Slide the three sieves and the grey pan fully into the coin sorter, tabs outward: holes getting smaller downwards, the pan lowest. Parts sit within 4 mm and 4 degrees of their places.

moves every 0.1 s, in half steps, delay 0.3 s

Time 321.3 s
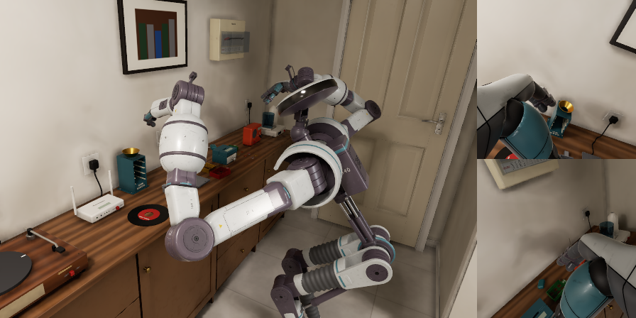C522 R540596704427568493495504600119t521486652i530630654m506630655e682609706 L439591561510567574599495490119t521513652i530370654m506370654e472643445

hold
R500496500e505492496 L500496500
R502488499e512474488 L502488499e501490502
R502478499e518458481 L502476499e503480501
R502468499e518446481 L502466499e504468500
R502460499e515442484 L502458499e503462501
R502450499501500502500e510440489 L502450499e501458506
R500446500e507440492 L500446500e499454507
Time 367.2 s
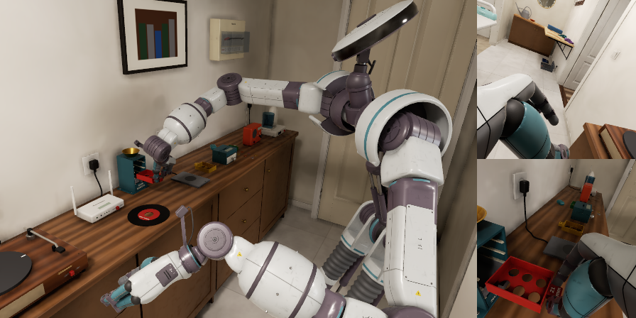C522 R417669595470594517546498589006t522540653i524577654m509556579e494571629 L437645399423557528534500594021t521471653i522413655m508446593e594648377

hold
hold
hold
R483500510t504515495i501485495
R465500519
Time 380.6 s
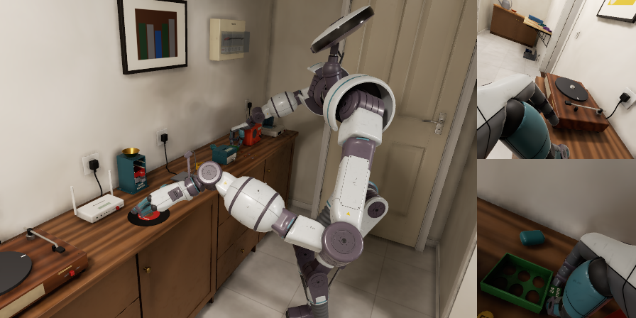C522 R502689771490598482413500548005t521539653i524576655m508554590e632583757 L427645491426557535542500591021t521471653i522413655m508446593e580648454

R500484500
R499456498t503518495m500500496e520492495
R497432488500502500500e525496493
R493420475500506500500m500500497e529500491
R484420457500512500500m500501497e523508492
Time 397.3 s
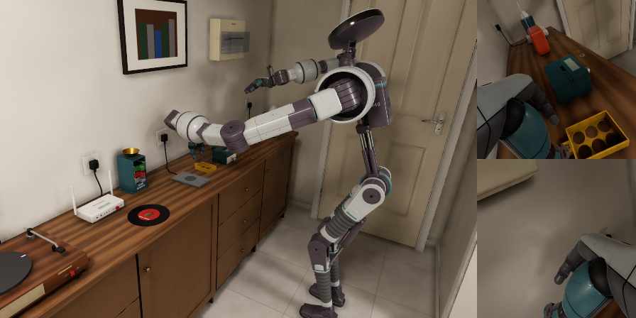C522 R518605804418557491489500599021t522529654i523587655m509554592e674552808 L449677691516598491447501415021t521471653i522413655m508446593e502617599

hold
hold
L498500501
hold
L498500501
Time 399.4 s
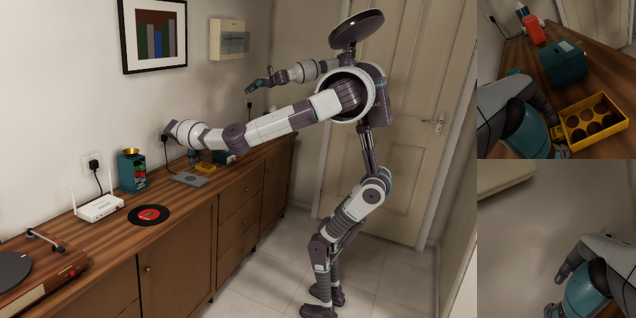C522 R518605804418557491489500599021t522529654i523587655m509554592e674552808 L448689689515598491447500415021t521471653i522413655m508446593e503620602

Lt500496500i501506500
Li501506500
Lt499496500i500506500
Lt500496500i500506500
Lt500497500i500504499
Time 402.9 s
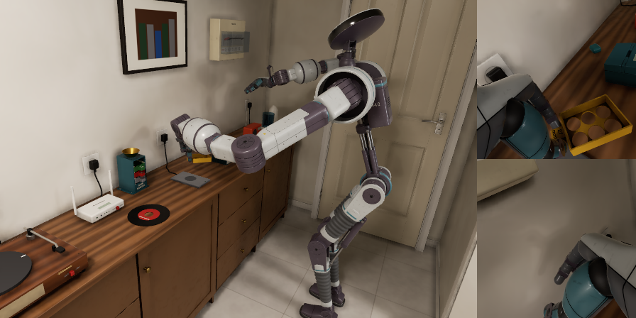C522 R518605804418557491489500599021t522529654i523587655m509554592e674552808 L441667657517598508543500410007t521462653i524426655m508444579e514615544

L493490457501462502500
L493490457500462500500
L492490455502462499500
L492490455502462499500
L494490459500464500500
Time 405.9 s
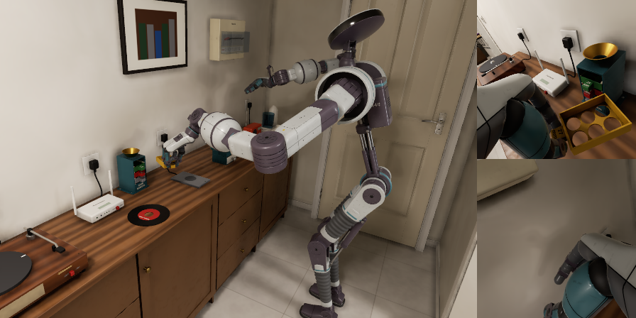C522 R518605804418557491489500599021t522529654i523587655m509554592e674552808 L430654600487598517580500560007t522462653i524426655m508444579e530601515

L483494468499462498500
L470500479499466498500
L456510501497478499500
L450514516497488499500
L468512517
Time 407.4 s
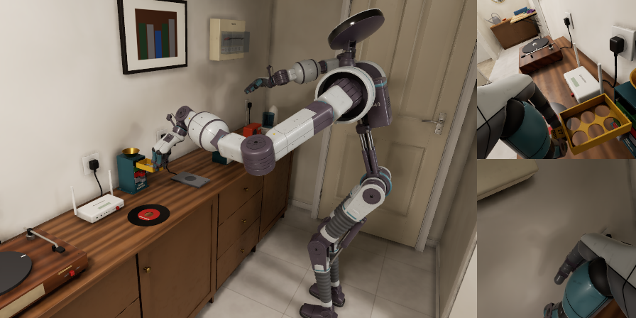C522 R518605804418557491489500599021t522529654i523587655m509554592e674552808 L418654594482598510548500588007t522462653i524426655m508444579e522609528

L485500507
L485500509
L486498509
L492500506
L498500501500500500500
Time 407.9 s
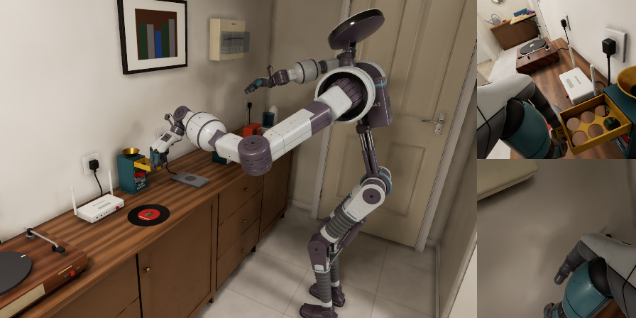C522 R518605804418557491489500599021t522529654i523587655m509554592e674552808 L415655597481598510548501588007t522462653i524426655m508444579e519612533

hold
hold
L500500500
hold
L490500507t504483495
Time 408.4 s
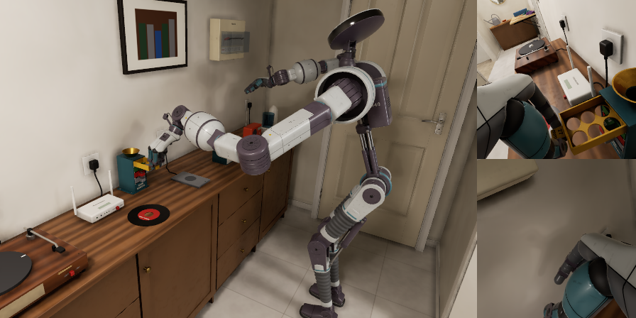C522 R518605804418557491489500599021t522529654i523587655m509554592e674552808 L413654598481598510548501588007t522462653i524426655m508444579e518612535

L475500514e484498523
L460500523
L451500527
L447500529500500500500
L447500529500500500500
L453498526500500500500
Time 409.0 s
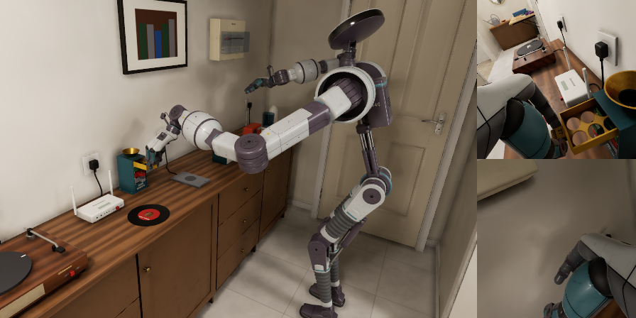C522 R518605804418557491489500599021t522529654i523587655m509554592e674552808 L409654600481598510548501588007t522462653i524426655m508444579e516612539

L462500522
L472500515
L479500512
L486500509t502491498i501508498
Lt500501500i500501500
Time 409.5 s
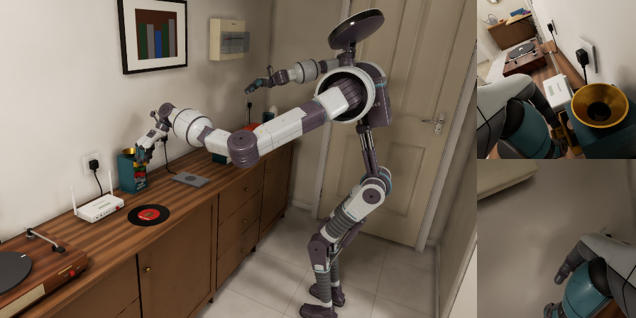C522 R518605804418557491489500599021t522529654i523587655m509554592e674552808 L396654607483598510548500587007t522462653i524426655m508444579e509613553

Li500499500
Lt501501500
hold
Lt501501500i500499500
Lt500505500i499495500m500500501
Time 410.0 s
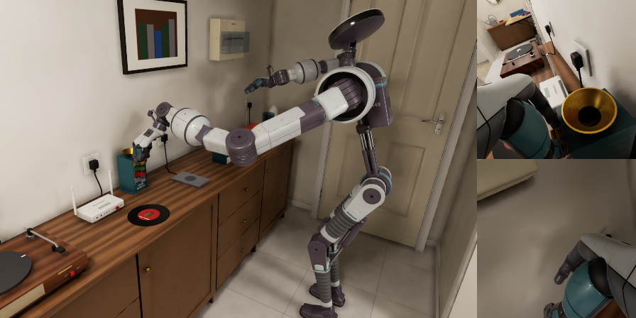C522 R518605804418557491489500599021t522529654i523587655m509554592e674552808 L393654609482598510548500588009t521464653i524424655m508444579e507613557

Lt500509500i499489499m500499504
Lt499507500i498490499m500501508
Lt500503500i499494500m500501505
Lt500499500m500502509
Lm500502505
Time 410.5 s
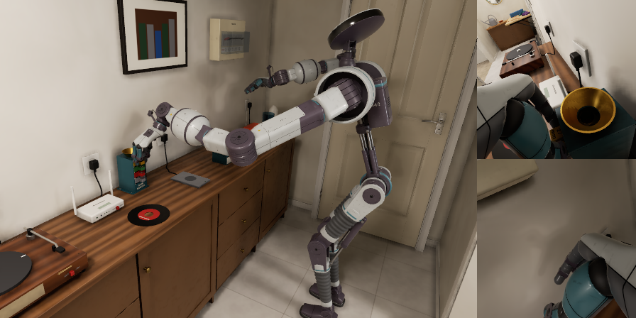C522 R518605804418557491489500599021t522529654i523587655m509554592e674552808 L393655609482598510548500587016t522468653i523419655m509444580e507613557

Li500501500m500501505
Lm500499503
Lm500499502
hold
hold
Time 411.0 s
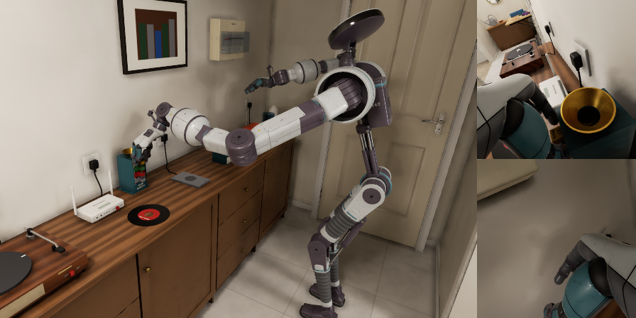C522 R518605804418557491489500599021t522529654i523587655m509554592e674552808 L393655609482598510548500588020t522471653i522413655m509447591e507613557

L521494488e509492472
L544488475
L562484462502500504500
L569488459505502506500
L564490462509500514500
L557492467514500520500
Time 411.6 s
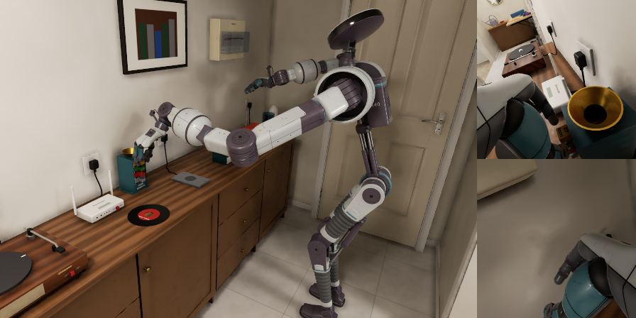C522 R517605805418557491489500599021t522529654i523587655m509554592e674552808 L397653607481598509548501588021t522470653i523413655m509446592e509612551

L551496472516500526500e556480406
L546494472517500527500
L545496474517500527500
L545494474517500527500
L545496474514502526500
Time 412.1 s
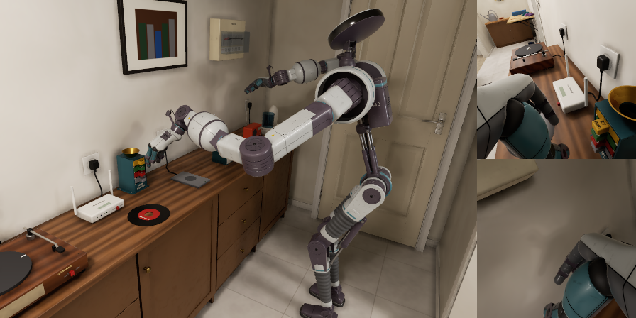C522 R518605804418557491489500599021t522529654i523587655m509554592e674552808 L412650598467593518548501588020t522470653i523413655m509446592e522611528

L545496474514502526500
L544498475516500526500
L542498476516500526500
L535498480513500523500
L526498486510502517500
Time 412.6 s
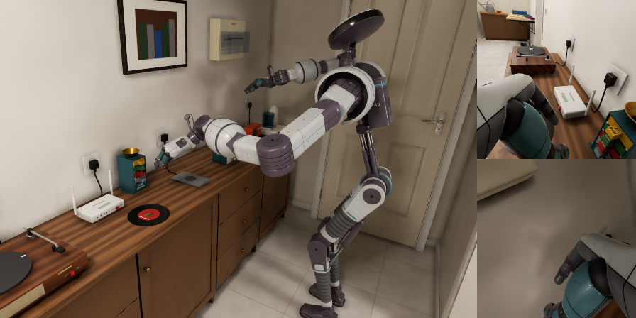C522 R518605804418557491489500599021t522529654i523587655m509554592e674552808 L423649592445578530549501587020t522470653i522413655m509446592e536600509

L515500493
hold
L500500500500500500500
hold
hold
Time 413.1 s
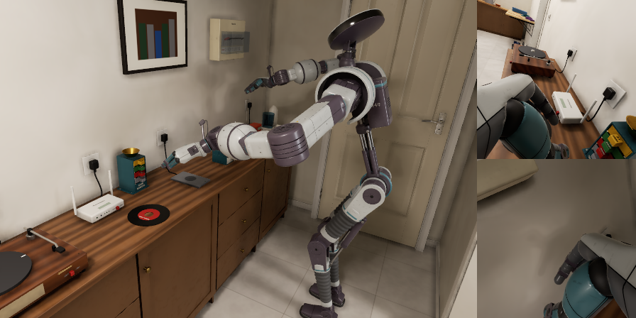C522 R518605804418557491489500599021t522529654i523587655m509554592e674552808 L430647587433564537549500587020t522470653i522413655m509446592e543588500

hold
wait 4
L502500499
hold
hold
hold
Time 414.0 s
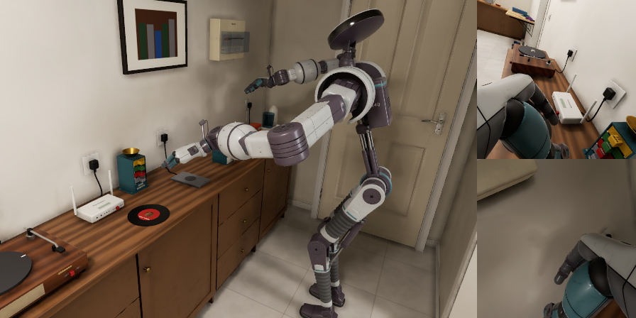C522 R518605804418557491489500599021t522529654i523587655m509554592e674552808 L430647587433564537549500587020t522470653i522413655m509446592e543588500

hold
hold
hold
hold
hold
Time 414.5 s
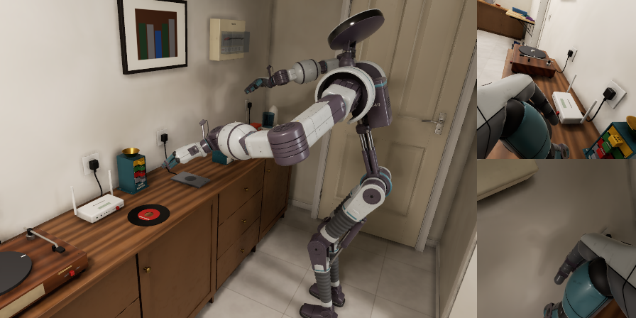C522 R518605804418557491489500599021t522529654i523587655m509554592e674552808 L431647587433564537549500587020t522470653i522413655m509446592e543588500

hold
hold
hold
hold
hold
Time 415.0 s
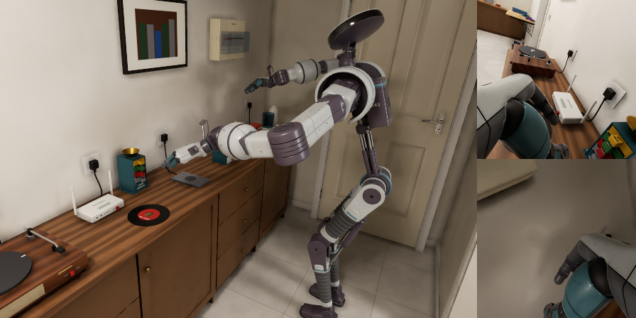C522 R518605804418557491489500599021t522529654i523587655m509554592e674552808 L431647587433564537549500587020t522470653i522413655m509446592e543588500

done
